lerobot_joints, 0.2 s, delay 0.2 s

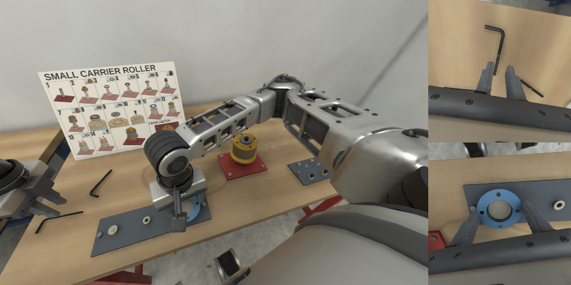R joints 82 24 -95 126 80 -88 -78, 285 -39 35, 0 0 -100, 1 100 0, 75. L joints 98 57 -108 107 91 -78 -55, 425 259 48, 0 0 -100, 96 -26 0, 22. Torso joints 364. Base. Camera 113 -37 421, 64 -32 -70, -45 -89 0
{"right_j1.pos": 82.3, "right_j2.pos": 24.0, "right_j3.pos": -94.6, "right_j4.pos": 125.6, "right_j5.pos": 80.0, "right_j6.pos": -87.6, "right_j7.pos": -77.6, "right_grip.pos": 68, "left_j1.pos": 98.1, "left_j2.pos": 56.8, "left_j3.pos": -108.1, "left_j4.pos": 107.4, "left_j5.pos": 90.7, "left_j6.pos": -78.0, "left_j7.pos": -55.4, "left_grip.pos": 20, "t1.pos": 364.1, "forward.pos": 0.0, "left.pos": 0.0, "turn_left.pos": 0.0}

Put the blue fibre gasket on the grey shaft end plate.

{"right_j1.pos": 88.6, "right_j2.pos": 36.2, "right_j3.pos": -87.5, "right_j4.pos": 131.9, "right_j5.pos": 90.4, "right_j6.pos": -91.8, "right_j7.pos": -83.9, "right_grip.pos": 65, "left_j1.pos": 98.1, "left_j2.pos": 56.8, "left_j3.pos": -108.1, "left_j4.pos": 107.4, "left_j5.pos": 90.7, "left_j6.pos": -78.0, "left_j7.pos": -55.3, "left_grip.pos": 20, "t1.pos": 364.1, "forward.pos": 0.0, "left.pos": 0.0, "turn_left.pos": 0.0}
